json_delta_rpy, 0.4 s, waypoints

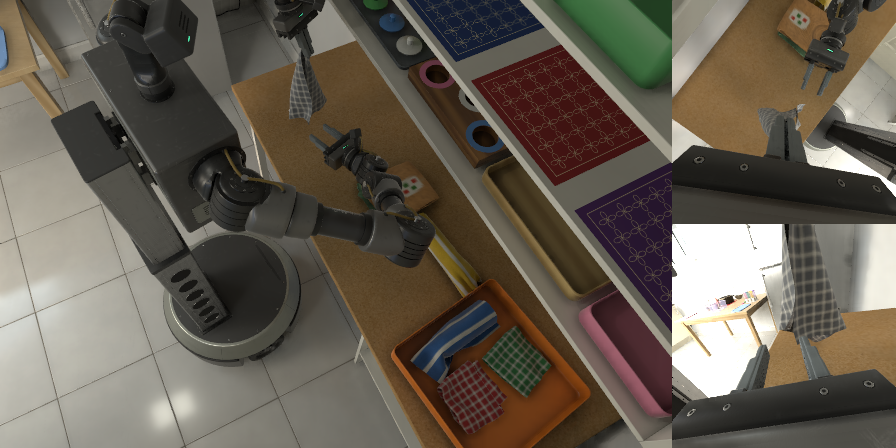R 422 -31 987, -16 98 -16, 99 16 0, 43. L 466 89 1185, 13 -34 -93, -95 -30 -3, 2. Base. Camera -63 -752 2175, 27 35 -90, 82 -57 2

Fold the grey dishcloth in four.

{"right": {"position": {"x": -3.7, "y": 12.6, "z": 2.8}, "rotation": {"roll": 3.0, "pitch": 0.2, "yaw": -4.4}}, "left": {"position": {"x": -0.2, "y": -0.1, "z": 0.2}, "grip": 0.05}}
